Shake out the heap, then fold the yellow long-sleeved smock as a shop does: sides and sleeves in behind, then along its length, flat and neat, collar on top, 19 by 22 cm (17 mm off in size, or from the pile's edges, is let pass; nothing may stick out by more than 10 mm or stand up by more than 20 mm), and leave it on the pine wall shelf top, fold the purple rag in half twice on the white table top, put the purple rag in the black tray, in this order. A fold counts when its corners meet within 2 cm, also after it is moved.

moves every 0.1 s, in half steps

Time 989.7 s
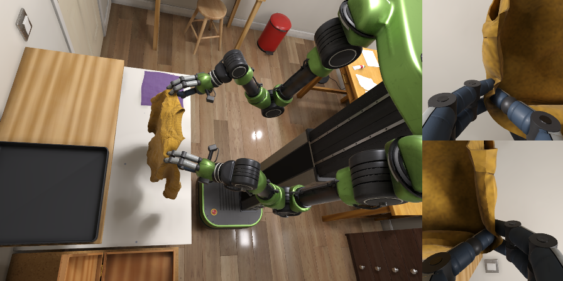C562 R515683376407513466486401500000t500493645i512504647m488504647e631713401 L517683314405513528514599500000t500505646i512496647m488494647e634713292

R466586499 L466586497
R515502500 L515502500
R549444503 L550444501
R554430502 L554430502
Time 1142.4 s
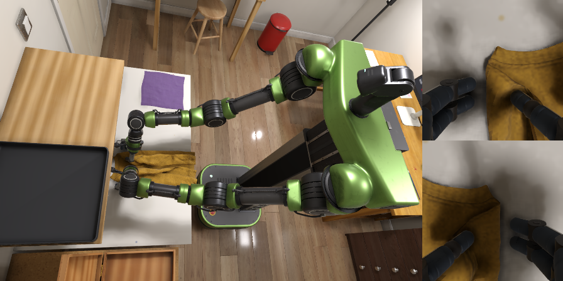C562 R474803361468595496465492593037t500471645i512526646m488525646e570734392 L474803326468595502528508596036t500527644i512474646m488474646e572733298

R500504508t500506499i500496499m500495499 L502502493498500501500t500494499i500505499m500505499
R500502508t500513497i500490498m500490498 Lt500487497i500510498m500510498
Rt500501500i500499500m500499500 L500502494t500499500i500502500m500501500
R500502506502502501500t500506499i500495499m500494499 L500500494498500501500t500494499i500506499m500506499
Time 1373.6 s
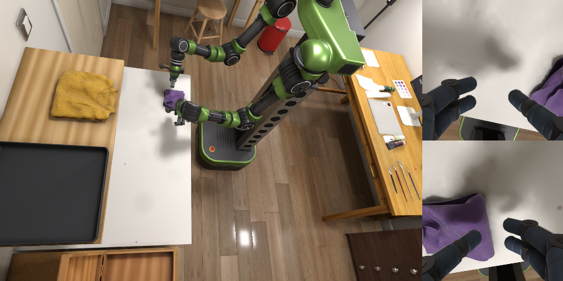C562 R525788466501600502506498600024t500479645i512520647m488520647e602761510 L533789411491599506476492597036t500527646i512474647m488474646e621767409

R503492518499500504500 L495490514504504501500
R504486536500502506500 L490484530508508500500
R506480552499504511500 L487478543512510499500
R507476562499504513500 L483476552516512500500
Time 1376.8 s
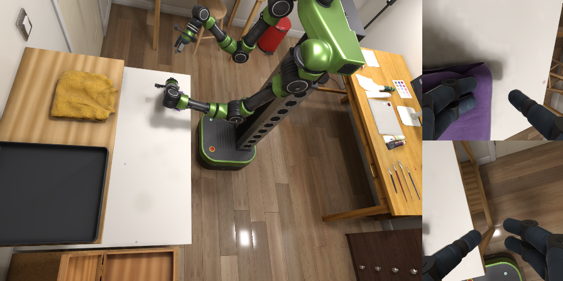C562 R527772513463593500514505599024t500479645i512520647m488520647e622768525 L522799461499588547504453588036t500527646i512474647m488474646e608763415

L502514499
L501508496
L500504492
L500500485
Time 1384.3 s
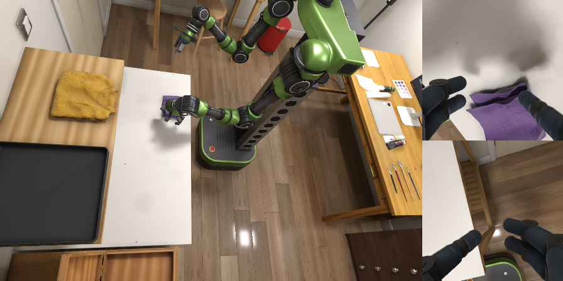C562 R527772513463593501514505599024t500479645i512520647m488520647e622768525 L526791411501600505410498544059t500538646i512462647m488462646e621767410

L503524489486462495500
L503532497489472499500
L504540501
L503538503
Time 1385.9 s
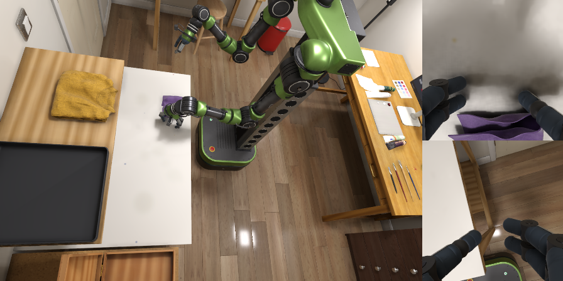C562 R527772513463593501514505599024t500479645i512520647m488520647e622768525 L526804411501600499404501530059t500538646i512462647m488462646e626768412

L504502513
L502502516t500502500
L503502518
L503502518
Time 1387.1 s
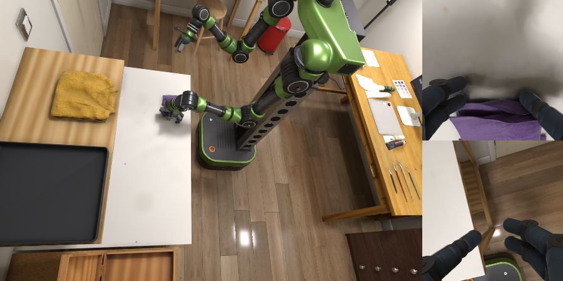C562 R527772513463593501514505599024t500479645i512520647m488520647e622768525 L526804419501600499404501530060t500540645i512462647m488462646e627768413

L502500516
L502500516
L502500516
L503502518t500500501
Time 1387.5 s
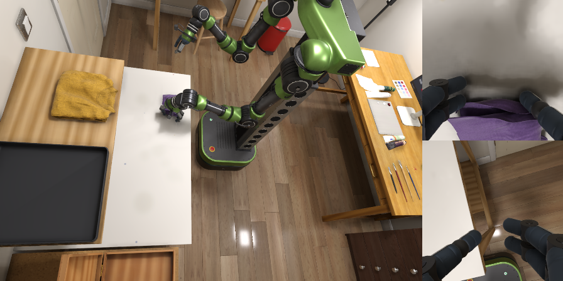C562 R527772513463593501514505599024t500479645i512520647m488520647e622768525 L527804421501600499404501530060t500540645i512462647m488462646e627768414

L503502518
L502502514
L503502510
Lt500501500
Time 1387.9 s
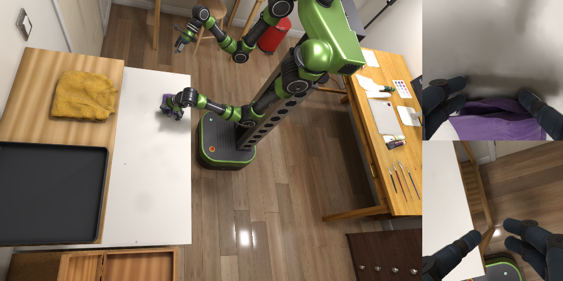C562 R527772513463593501514505599024t500479645i512520647m488520647e622768525 L527804423501600499404501529059t500539646i512462647m488462646e627768414

hold
L503502503
hold
Lt500501500
hold
L502502499
L502500491
L501498481
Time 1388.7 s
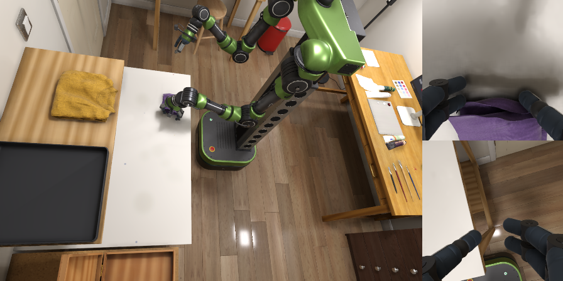C562 R527772513463593501514505599024t500479645i512520647m488520647e622768525 L527804423501600500404501530060t500539646i512462647m488462646e627768414

L502492470t500501500
L501482466
L500466471
L502452477t500499500
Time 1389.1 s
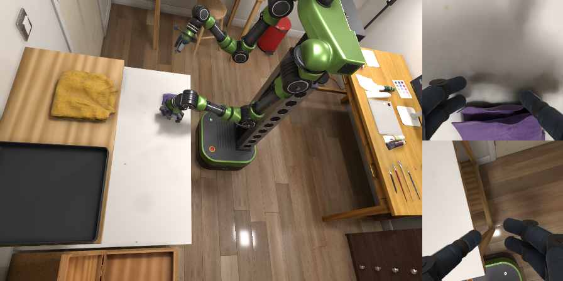C562 R527772513463593501514505599024t500479645i512520647m488520647e622768525 L527802419502600500405502530061t500540646i512462647m488462646e626768413

L502444483
L502444491502504499500
L501452498504512501500
L501462504507522502500
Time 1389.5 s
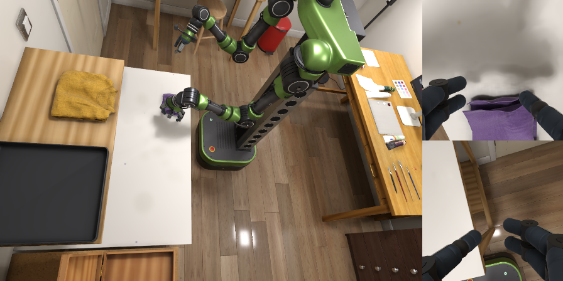C562 R527772513463593500514505599024t500479645i512520647m488520647e622768525 L527793417502600501405501532060t500539646i512462647m488462646e624767413

L499468513509532504500
L498472523512538505500
L497476534514540505500
L497478540514540505500
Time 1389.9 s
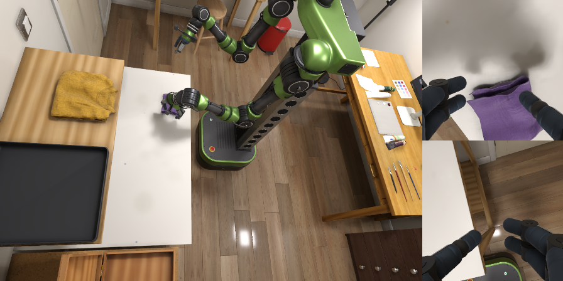C562 R527772513463593501514505599024t500479645i512520647m488520647e622768525 L526789420500600506413497550060t500539646i512462647m488462646e621767412

L496480545514542505500
L496482547514542505500
L497486549514542505500
L496488547514540506500
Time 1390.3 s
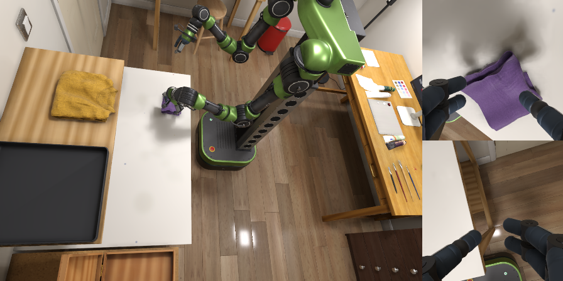C562 R527772513463593501514505599024t500479645i512520647m488520647e622768525 L525786428500599514428490568060t500539646i512462647m488462646e618766412

L499492542514540506500
L501496539515540508500
L502498537515540510500
L501500535516540512500
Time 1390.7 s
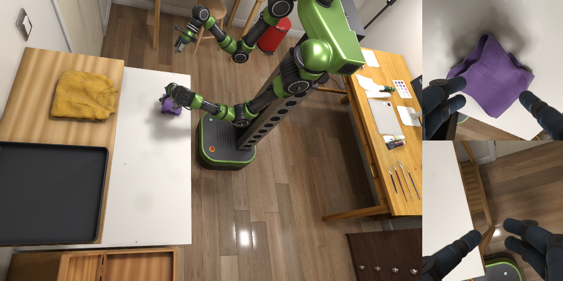C562 R527772513463593501514505599024t500479645i512520647m488520647e622768525 L525785435499598522446482582060t500539646i512462647m488462646e615765412

L501500535514540513500
L501502535514540513500
L501502533514540513500
L502504531514540515500
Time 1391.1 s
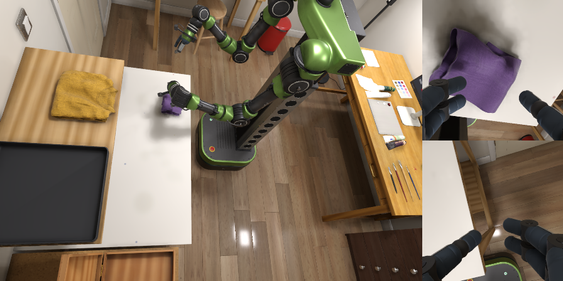C562 R527772513463593501514505599024t500479645i512520647m488520647e622768525 L525785441498596529468472590060t500539646i512462647m488462646e613765412

L502504529514540515500
L503504524514540515500
L501504520514538513500
L502512516511532511500
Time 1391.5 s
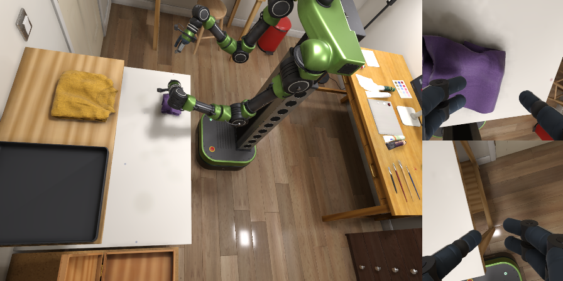C562 R527772513463593501514505599024t500479645i512520647m488520647e622768525 L525786445498593537491463592060t500539646i512462647m488462646e611764412

L501526512508520506500
L502532508
L502532506
L503524503
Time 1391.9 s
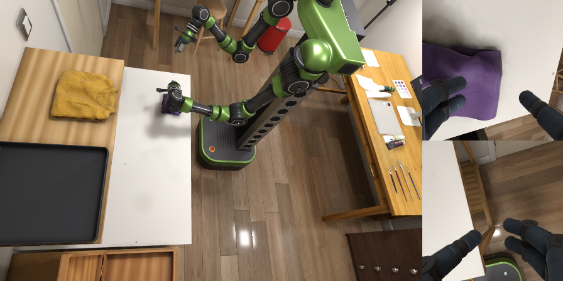C562 R527772513463593500514505599024t500479645i512520647m488520647e622768525 L525791447499591541500459591060t500539646i512462647m488462646e610764412

L502518501
L502514499
L502516499
L502520499
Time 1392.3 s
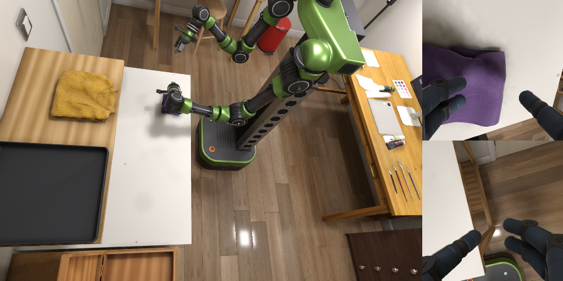C562 R527772513463593500514505599024t500479645i512520647m488520647e622768525 L525794447499591541500459591060t500539646i512462647m488462646e610764412

L502522499
L502522499
L502522499
L502520499
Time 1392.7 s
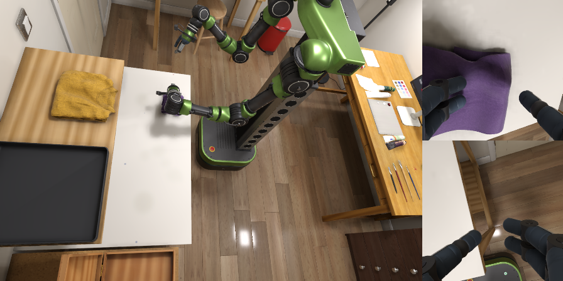C562 R527772513463593500514505599024t500479645i512520647m488520647e622768525 L525798447499591541500459591060t500539646i512462647m488462646e611764412

L502516499
L502510501
hold
hold
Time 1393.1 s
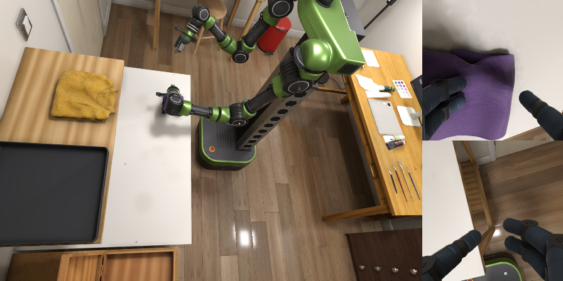C562 R527772513463593500514505599024t500479645i512520647m488520647e622768525 L525800447499591541500459591060t500539646i512462646m488462646e611764412

hold
L502500499
hold
L502500501
L502500506
L503500512i500499500
L502500514
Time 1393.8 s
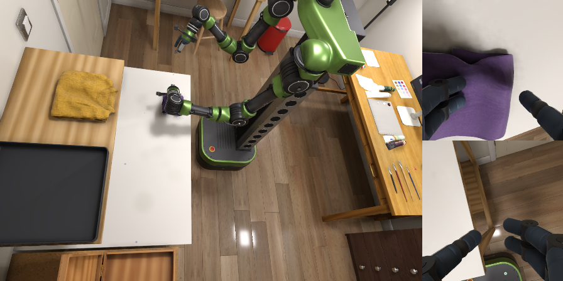C562 R527772513463593501514505599024t500479645i512520647m488520647e622768525 L525800448499591540500460591060t500539646i512462646m488462646e611764412

L502500516
L502500516
L502500516
L502500516i500500501
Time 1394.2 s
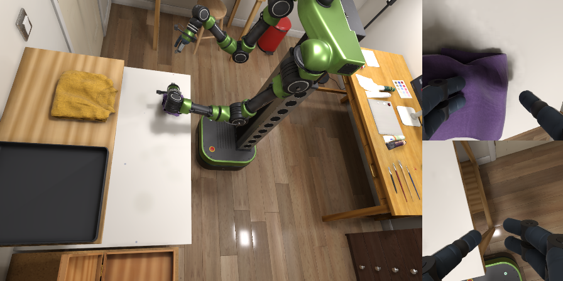C562 R527772513463593501514505599024t500479645i512520647m488520647e622768525 L525800451499592540500460592060t500539646i512461646m488462646e611764413

L503500518m500500501
L503500518
L503502518i500501500
L502502516
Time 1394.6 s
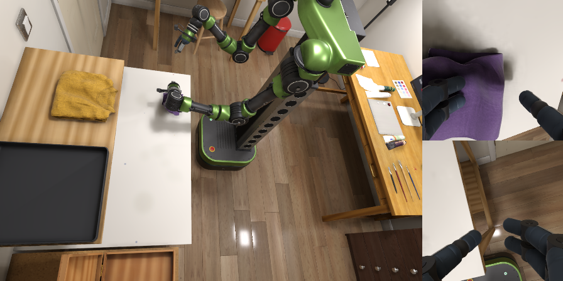C562 R527772513463593501514505599024t500479645i512520647m488520647e622768525 L525800454499592540500460592061t500539646i512461647m488461647e611764414

L502502516
L502500516i500501500
L503500518m500501500
L502500516
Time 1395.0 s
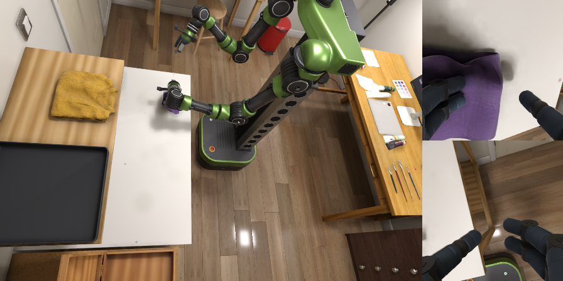C562 R527772513463593501514505599024t500479645i512520647m488520647e622768525 L525800456499592540500460592061t500539646i512461647m488462647e611764414

L501502512
L502500508i500502500m500501499
hold
hold
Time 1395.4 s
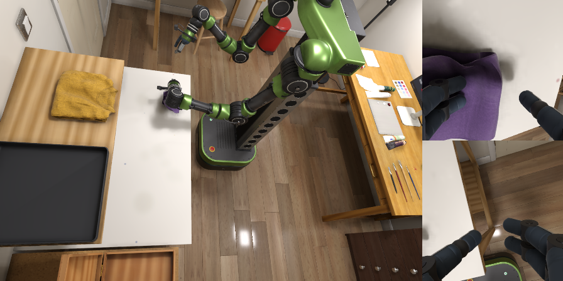C562 R527772513463593501514505599024t500479645i512520647m488520647e622768525 L525800457499592540500460592060t500539646i512462647m488463646e611764415

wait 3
L502500501
L501500504
L502500508
L503500512m500499501
L504500513i500500499
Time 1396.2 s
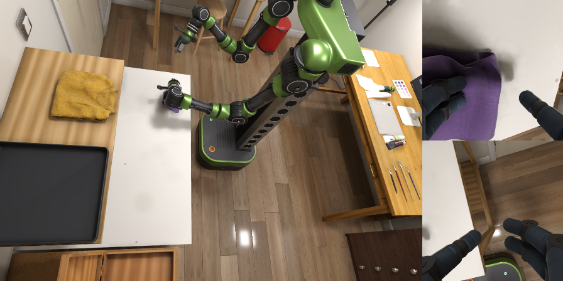C562 R527772513463593501514505599024t500479645i512520647m488520647e622768525 L525800458499591540500460591060t500539646i512463647m488462646e612764415

L504500515
L504500515
L504500515i500499500
L504500515m500501500
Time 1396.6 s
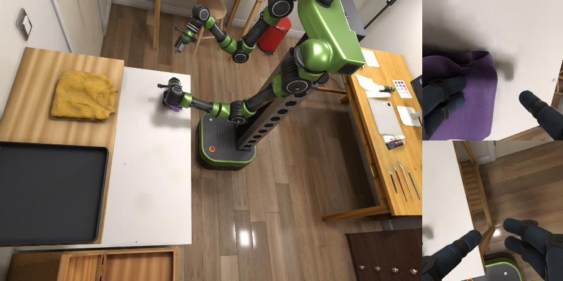C562 R527772513463593501514505599024t500479645i512520647m488520647e622768525 L525800461499592540500460592060t500539646i512462646m488461647e612764415

L504500515
L504500515i500500501
L504500515m500501500
L504500513
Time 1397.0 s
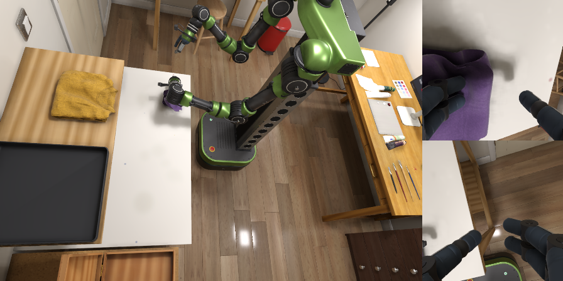C562 R527772513463593501514505599024t500479645i512520647m488520647e622768525 L526800463499592540500460592061t500539646i512461647m488461647e612764416

L503500510
Lm500501500
Li500501500
hold
Lm500502500
hold
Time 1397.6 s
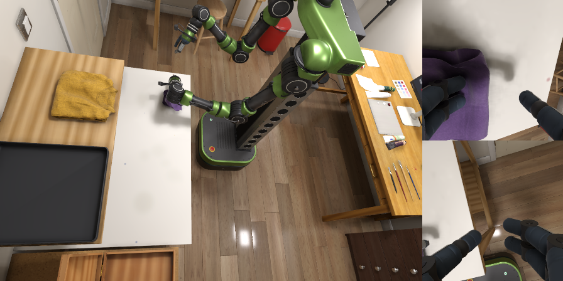C562 R527772513463593500514505599024t500479645i512520647m488520647e622768525 L526800464499592540500460592060t500539646i512461647m488463647e612764416

Li500502500
hold
L501500498
L502500493
L501500487m500500499
L501500481m500499500
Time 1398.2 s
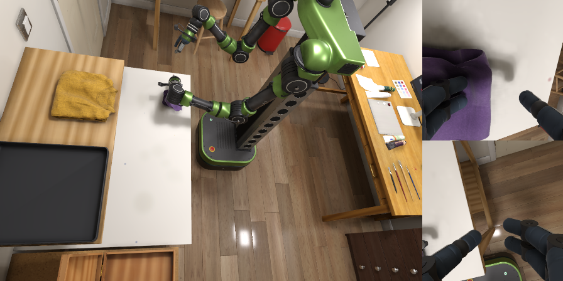C562 R527772514463593500514505599024t500479645i512520647m488520647e622768525 L526800463499591541500459591058t500539646i512464647m488464646e612764416

L500498479i500499500
L500498479
L500498479i500498500m500498500
L502498477
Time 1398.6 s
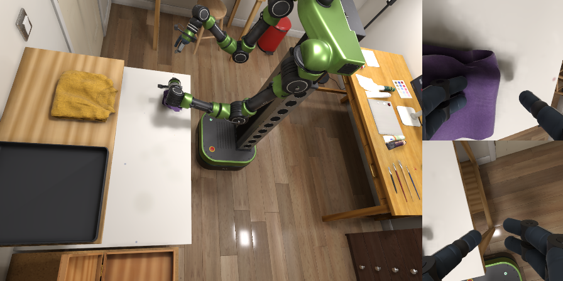C562 R527772513463593500514505599024t500479645i512520647m488520647e622768525 L526800460499591541500459591059t500539646i512463647m488463646e612764415

L502498477
L502500477
L500500479
L500500479
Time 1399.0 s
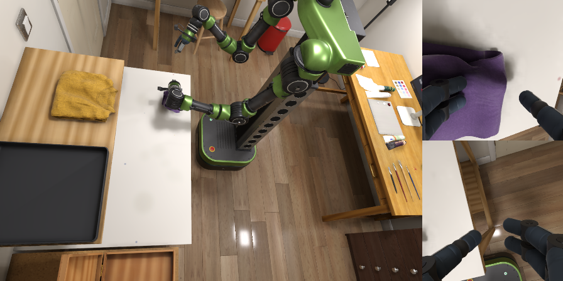C562 R527772513463593500514505599024t500479645i512520647m488520647e622768525 L526800456499591541500459591060t500539646i512463647m488462646e612764414

L500498479
L500498479m500498501
L500498479
L500498477
